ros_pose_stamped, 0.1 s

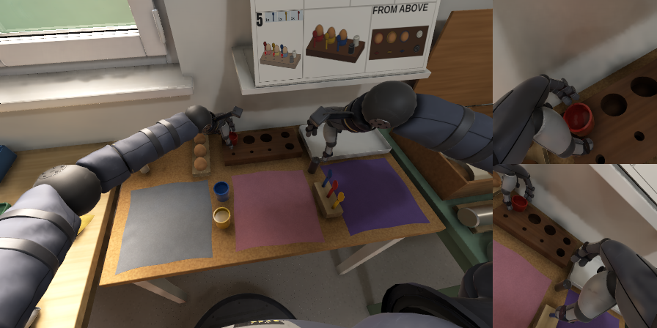R 470 -262 202, 0 3 -100, 100 1 0, 74, tips 15 2 124, 24 90 125, 6 92 125, -10 40 66, -22 39 60. L 681 -54 57, -1 -31 -95, -99 14 -4, 64, tips 15 -7 124, 24 -86 125, 6 -86 125, -9 -40 66, -21 -39 60. Base. Head -10 52. Camera 124 -13 610, 61 -11 -79, -17 -98 0
right_pose: {position: {x: 0.4703, y: -0.2624, z: 0.2016}, orientation: {x: -0.704, y: -0.710, z: -0.010, w: 0.010}}
right_gripper: {position: 0.0743}
right_thumb: {thumb_x: 0.0150, thumb_y: 0.0017, thumb_z: 0.1244}
right_index: {index_x: 0.0239, index_y: 0.0901, index_z: 0.1253}
right_middle: {middle_x: 0.0060, middle_y: 0.0920, middle_z: 0.1254}
right_ring: {ring_x: -0.0101, ring_y: 0.0402, ring_z: 0.0665}
right_little: {little_x: -0.0217, little_y: 0.0394, little_z: 0.0602}
left_pose: {position: {x: 0.6815, y: -0.0543, z: 0.0567}, orientation: {x: 0.645, y: -0.748, z: 0.116, w: 0.106}}
left_gripper: {position: 0.0642}
left_thumb: {thumb_x: 0.0151, thumb_y: -0.0067, thumb_z: 0.1243}
left_index: {index_x: 0.0241, index_y: -0.0859, index_z: 0.1253}
left_middle: {middle_x: 0.0060, middle_y: -0.0860, middle_z: 0.1251}
left_ring: {ring_x: -0.0095, ring_y: -0.0399, ring_z: 0.0660}
left_little: {little_x: -0.0213, little_y: -0.0386, little_z: 0.0595}
base: {forward: 0.0000, left: 0.0000, turn_left: 0.000}
head: {pan: -0.174, tilt: 0.908}

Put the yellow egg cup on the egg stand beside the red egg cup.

right_pose: {position: {x: 0.4631, y: -0.2399, z: 0.1955}, orientation: {x: -0.694, y: -0.719, z: -0.032, w: 0.032}}
right_gripper: {position: 0.0664}
right_thumb: {thumb_x: 0.0150, thumb_y: 0.0067, thumb_z: 0.1244}
right_index: {index_x: 0.0234, index_y: 0.0870, index_z: 0.1253}
right_middle: {middle_x: 0.0060, middle_y: 0.0870, middle_z: 0.1254}
right_ring: {ring_x: -0.0098, ring_y: 0.0396, ring_z: 0.0670}
right_little: {little_x: -0.0215, little_y: 0.0393, little_z: 0.0601}
left_pose: {position: {x: 0.6800, y: -0.0522, z: 0.0675}, orientation: {x: 0.645, y: -0.748, z: 0.117, w: 0.106}}
left_gripper: {position: 0.0645}
left_thumb: {thumb_x: 0.0152, thumb_y: -0.0060, thumb_z: 0.1242}
left_index: {index_x: 0.0240, index_y: -0.0861, index_z: 0.1253}
left_middle: {middle_x: 0.0059, middle_y: -0.0860, middle_z: 0.1251}
left_ring: {ring_x: -0.0095, ring_y: -0.0398, ring_z: 0.0661}
left_little: {little_x: -0.0212, little_y: -0.0387, little_z: 0.0596}
